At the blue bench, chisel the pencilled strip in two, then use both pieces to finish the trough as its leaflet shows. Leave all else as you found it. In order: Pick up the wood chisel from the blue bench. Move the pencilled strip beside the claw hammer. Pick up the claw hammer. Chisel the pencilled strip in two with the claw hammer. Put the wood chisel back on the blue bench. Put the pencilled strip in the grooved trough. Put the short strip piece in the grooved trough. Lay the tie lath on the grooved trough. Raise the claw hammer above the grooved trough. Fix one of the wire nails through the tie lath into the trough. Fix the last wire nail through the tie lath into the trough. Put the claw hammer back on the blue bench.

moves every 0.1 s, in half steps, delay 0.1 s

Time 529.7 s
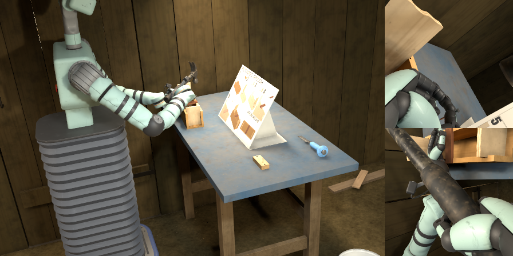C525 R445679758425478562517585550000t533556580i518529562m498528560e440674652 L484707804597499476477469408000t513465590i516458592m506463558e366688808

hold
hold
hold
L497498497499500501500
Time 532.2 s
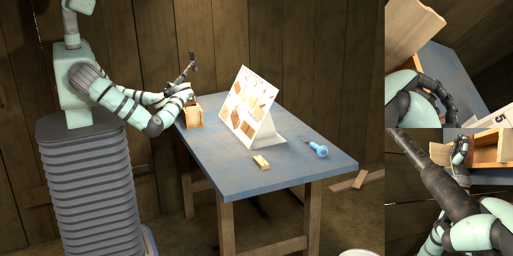C525 R446680758426474563515584553000t533555580i518529562m498529560e439675652 L484708804597501476478467408000t514466590i518458592m506463558e367688809

R493334498550502468500e509492475 L496496499500500500500
R493336496550500468500e510488482 Lt502495497
R496430496e504496499
R497490497e499504504
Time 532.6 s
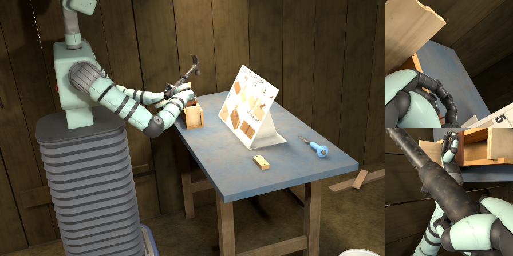C525 R445672758425474561520579558000t532556580i518529562m498529560e440674650 L484708804597502476478467408000t514466590i518458592m506463558e367688809

R500498500504500496500e499504504
Re497502503
hold
hold
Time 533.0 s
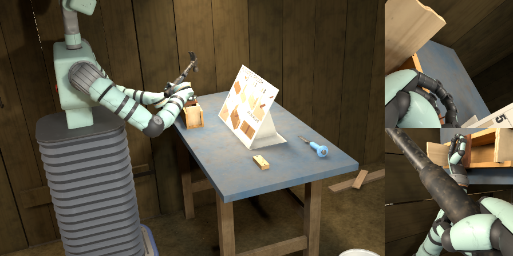C525 R445671758425474561520578559000t533556580i518529562m498529560e440674650 L484708804597502476478467408000t514466590i518458592m506463558e367688809

hold
R499494496
hold
hold
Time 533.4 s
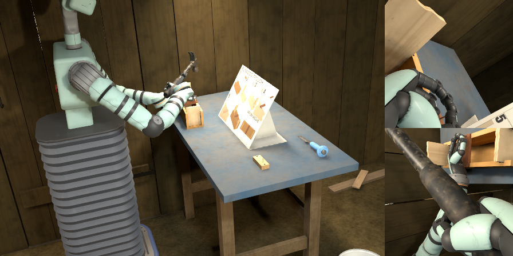C525 R445671758425474561520579559000t533556580i518529562m498529560e440674650 L484708804597502476478467408000t514466590i518458592m506463558e367688809

hold
Lt501497499i499502499
Lt500500499i500501500
Lt500501500i500499500
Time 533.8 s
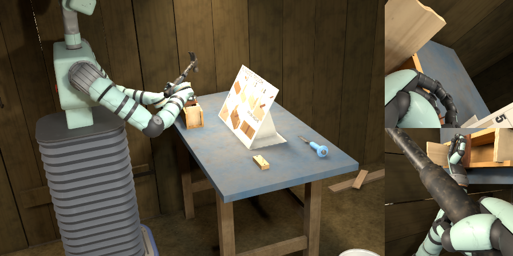C525 R445671757425474561520579559000t533556580i518529562m498529560e440674650 L484708804597502476478467408000t513466590i517458592m506463558e367688809

Lt501502500i501498500
Lt500502500i500497501
Lt500503500i500497501
Lt500509501i499490500m500500502
Lt500511500i498487499
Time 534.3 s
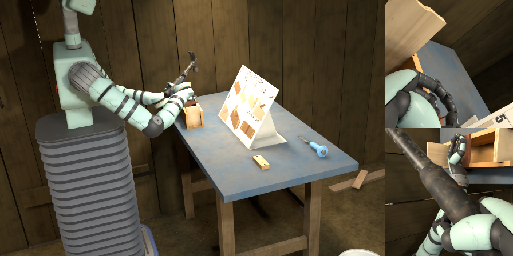C525 R445671757425474561520579559000t533556580i518529562m498529560e440674650 L484708804597502476478467408000t514468590i518456593m506463558e367688809

Lt500508500m500501504
Lt501503500i498495500m499500503
Lm499500504
Li499500500m499499503
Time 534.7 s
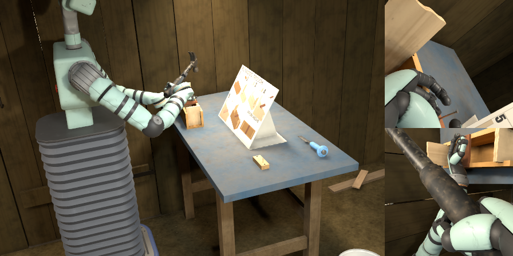C525 R445671757425474561520578559000t533556580i518529562m498529560e440674650 L484708804597502476478467408011t514478591i516443592m505465561e367688809

Lm500499503
Lm500498502
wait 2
Lm501499500
Lm501499499
hold
Lm500500499
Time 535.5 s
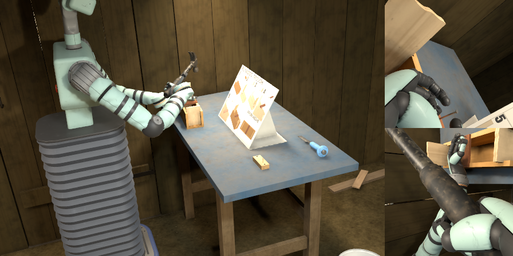C525 R445671757425474561520578559000t533556580i518529562m498529560e440674650 L484708804597502476478468408012t515478591i515443592m505463563e367687809

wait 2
L492494497
L483490497
L479486495
R496496499506500494500 L476484495
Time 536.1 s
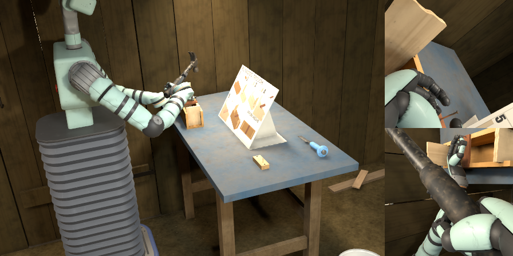C525 R445671757425474561520579559000t533556580i518529562m498529560e440674650 L482707804597502476478467408012t515478591i515443592m505463563e365688809

R494512497500500497500 L466484491
R493530496494500500500 L455486485
R492538494493500501500 L451486484
R492538494493500501500 L455486485
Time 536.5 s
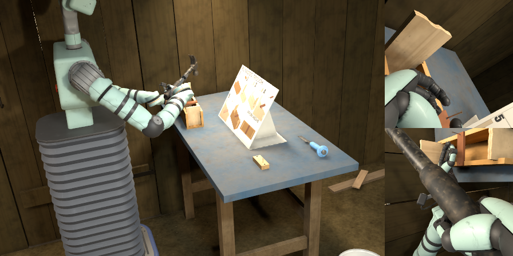C525 R445675757426475562518581555000t533556580i518529562m498529560e440675650 L475705803597502476478467408012t515478591i515443592m505463563e358688811

R493536496493500501500 L472490491
R494534497494500500500
R497518497
R497502497503500494500
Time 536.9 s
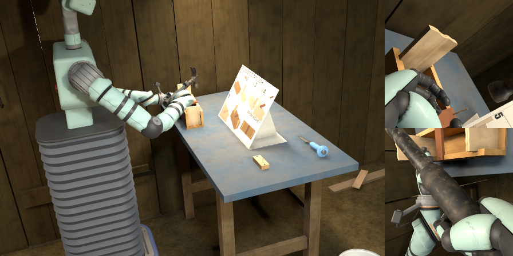C525 R444684757427476564513587547000t533556580i518529562m498529560e439675650 L469704801597502476478467408012t515478591i515443592m505463563e353688812

hold
hold
R496426499527500482500e500500497
R496360501547500471500e504496496 L497496497
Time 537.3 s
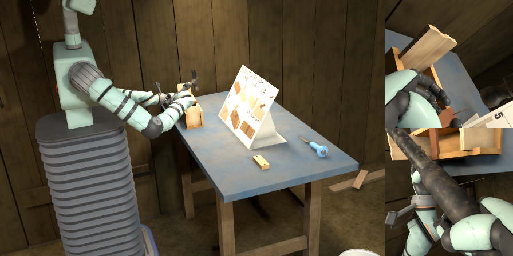C525 R444686757427477565513588546000t533556580i518529562m498529560e439675650 L469704801597502476478467408012t515478591i515443592m505463563e353688812

R497336500553500465500e510492504
R496338499554500467500e511490514
R497338500554500470500e514486526
R497372500543500475500e511488528
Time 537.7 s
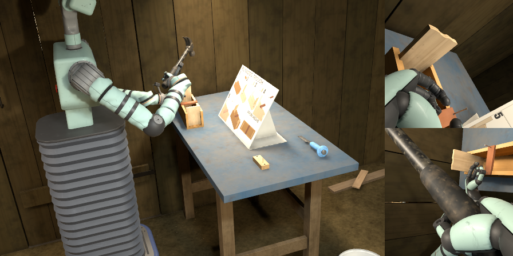C525 R444653757422473557528565570000t533556580i518529562m498529560e442673650 L469704801597502476478467408012t515478591i515443592m505463563e353688812

R496546499490500504500e490512496
R497732497433502534500e474530473
R497818494406502550500e476528495
R497784491413500545500e490514532
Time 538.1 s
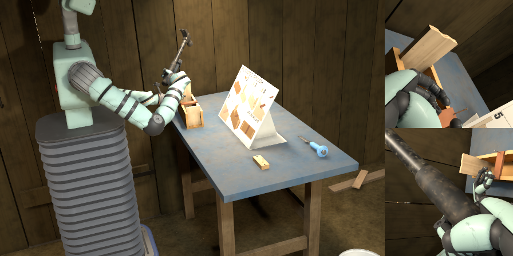C525 R444663757423475559526572564000t532556580i518529562m498529559e440674650 L469704801597501476478467408012t515478591i515443592m505463563e353688812

R496554496483500503500e500500506
R494320500554502464500e507490473
R494232500579500452500e517480486
R497238497583498450500e521480516
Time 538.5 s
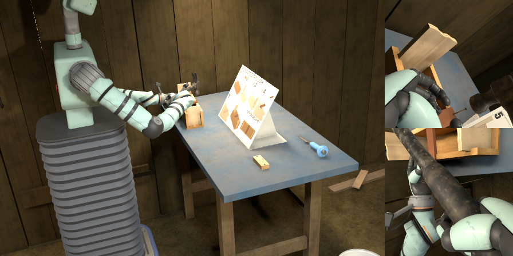C525 R444679757426477564517585550000t534556579i518529563m499528561e440675650 L469704801597502476478467408012t515478591i515443592m505463563e353688812

R496306496567498463500e515486530
R500392497540500481500e507494524
R501572499484500510500e485516490
R499742499432500539500e471532473
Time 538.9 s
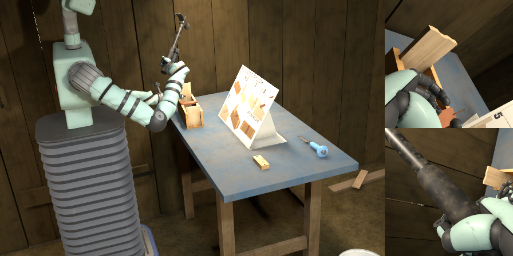C525 R443638757419473552535550579000t532555580i518529562m498529560e444670653 L469704801597501476478467408012t515478591i515443592m505463563e353688812

R496818496404502551500e476528495
R496782493412502544500e490514532
R496552496483500503500e500500506
R496318499554500464500e509488472
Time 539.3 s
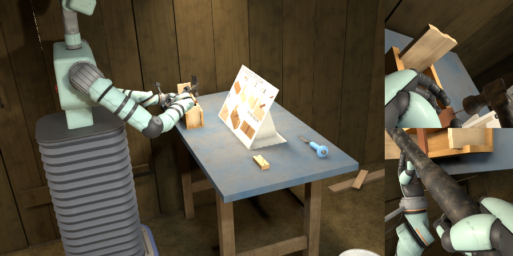C525 R444696757428481567508593535000t532556580i518529562m498529559e439676653 L469704801597502476478467408012t515478591i515443592m505463563e353688812

R496230499579500452500e517480483
R496236499583500450500e520480514
R496304496567498463500
R500392497540498481500
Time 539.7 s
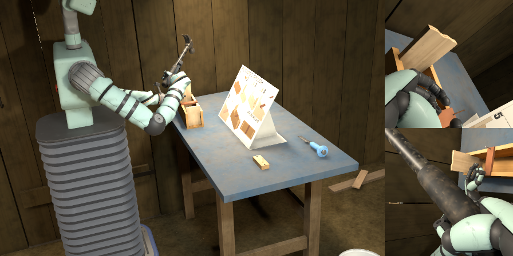C525 R443650757422475557530564571000t533555580i518529562m498529559e443671651 L469704801597501476478467408012t515478591i515443592m505463563e353688812

R500570500486500511500
R499742499432502539500
R497818494406502550500e472530497
R496782493413500543500e485518534
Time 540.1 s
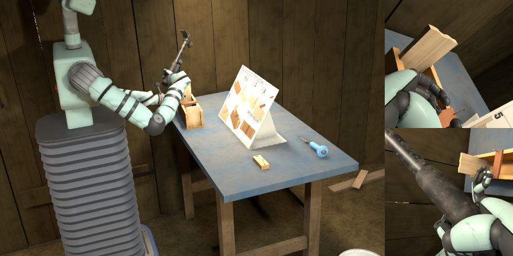C525 R444664757424475559525573563000t532556580i518529562m498529559e441673649 L469704801597502476478467408012t515478591i515443592m505463563e353688812

R493552496483500503500e500502506
R494316500554500464500e509488472
R497228500579500452500e519478485
R499236499583500450500e520480514
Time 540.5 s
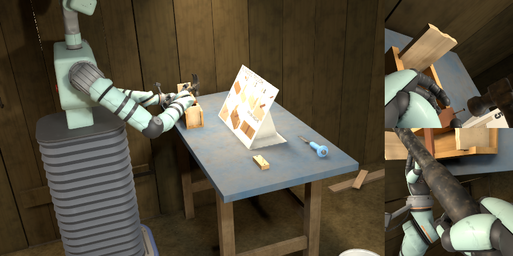C525 R444680757426478564516586548000t534555579i518530563m499528561e440675650 L469704801597502476478467408012t515478591i515443592m505463563e353688812

R496302496567498463500e514488528
R497390497541498479500e507494524
R499570499487500510500e485516490
R499742499432502539500e472530471
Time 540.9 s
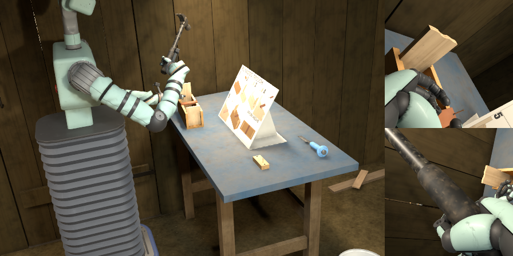C525 R443638757419473553534551579000t532555580i518529562m498529560e444670653 L469704801597501476478467408012t515478591i515443592m505463563e353688812

R497816494404502551500e476528495
R497782491413500543500e490516532
R496552496483500503500e500500506
R494334500549500467500e507488473
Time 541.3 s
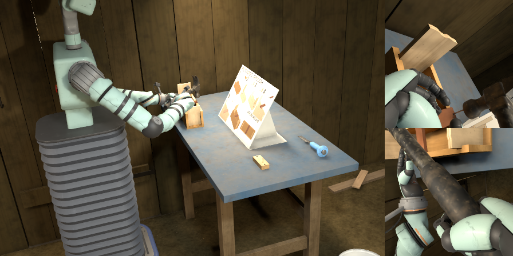C525 R444696757428481567507594534000t532556580i518529562m498529560e439676653 L469704801597502476478467408012t515478591i515443592m505463563e353688812

R494334497547500468500
R496428496524500482500
hold
hold
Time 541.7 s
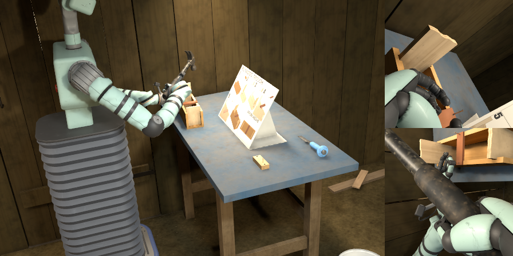C525 R443672757425478563522581554000t532556580i518529562m498529559e440674649 L469703801597501476478467408012t515478591i515443592m505463563e353688812

R501422501531498483500
R499350501556498471500
R496322499564498466500
R494362497553498474500
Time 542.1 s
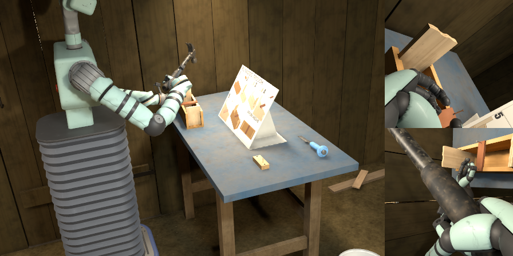C525 R444657757423474558526570567000t533555580i518529562m498529560e442672650 L469704801597502476478467408012t515478591i515443592m505463563e353688812

R497540497496500504500
R499730499437502536500e466538480
R500820494407502551500e469536502
R497786494412500544500e487518535
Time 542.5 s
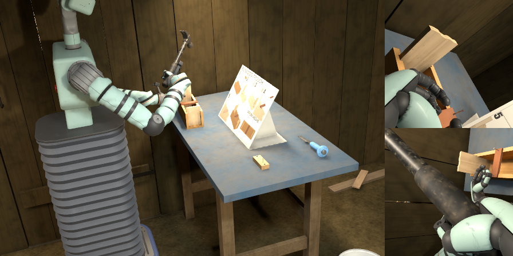C525 R444665757424473559524573564000t532556580i518529562m498529559e440674650 L469704801597501476478467408012t515478591i515443592m505463563e353688812

R496554496483500503500e499500504
R493320498554500464500e508490468
R494230500579500452500
R496236499584500452500
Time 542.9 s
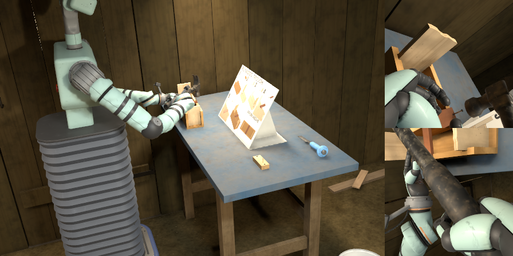C525 R444681757426476563515586550000t534555579i518530563m499528561e439676650 L469704801597502476478467408012t515478591i515443592m505463563e353688812

R496304496567498463500
R500392497538498479500
R501572499484500510500
R499742499432502539500e465538475
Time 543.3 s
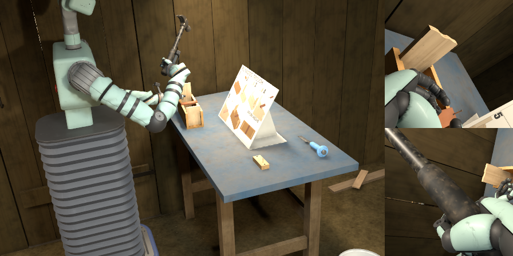C525 R444640757419472551533551580000t532555580i518529562m498529560e444670653 L469704801597501476478467408012t515478591i515443592m505463563e353688812

R496816493406502550500
R494782491413502543500
R496552496483500503500
R496318501554500464500e506490475
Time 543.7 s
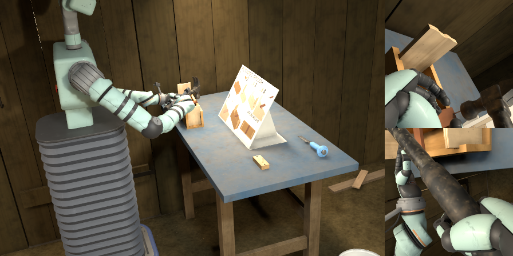C525 R444698757428479567506593535000t532556580i518529562m498529559e438676653 L469704801597502476478467408012t515478591i515443592m505463563e353688812

R496230501580498453500
R496236499584498452500
R496304496567498463500
R500392497540500481500
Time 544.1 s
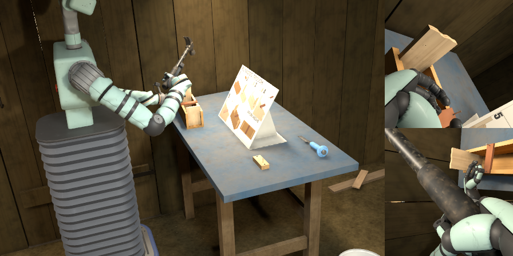C525 R444652757421472555528564572000t533555580i518529562m498529560e442672651 L469704801597501476478467408012t515478591i515443592m505463563e353688812

R501570499484502510500
R499742499430502537500e468536475
R497818494406502550500
R496780493413500543500
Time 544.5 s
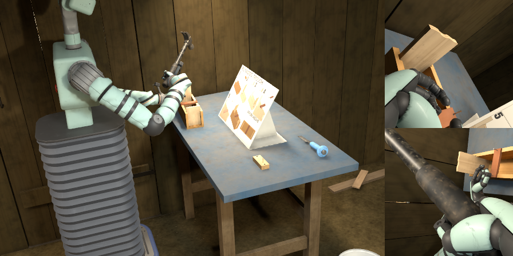C525 R444666757424473559524573564000t532555580i518529562m498529559e440674650 L469704801597502476478467408012t515478591i515443592m505463563e353688812

R493550496483500503500
R494318500554500464500e505492470
R496230501580498453500
R497236500584498452500
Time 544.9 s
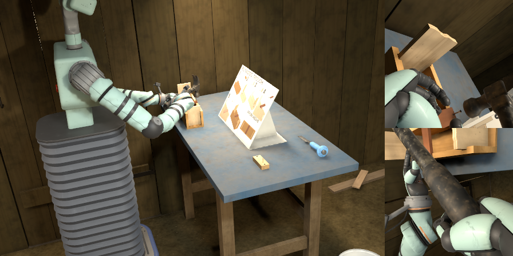C525 R444681757427476564515586549000t534555579i518529563m499528561e439675650 L469704801597502476478467408012t515478591i515443592m505463563e353688812

R496304496567498463500
R500392497541500479500
R501572499484502510500
R499742499430502537500e468536475
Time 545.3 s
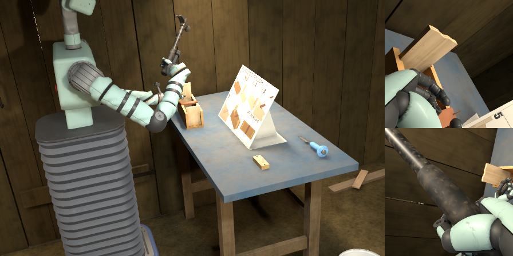C525 R444640757419471551533551580000t532555580i518529562m498529560e444670653 L469704801597501476478467408012t515478591i515443592m505463563e353688812

R496816493404502551500
R496780493414500544500
R496552496483500503500
R494318500554500464500
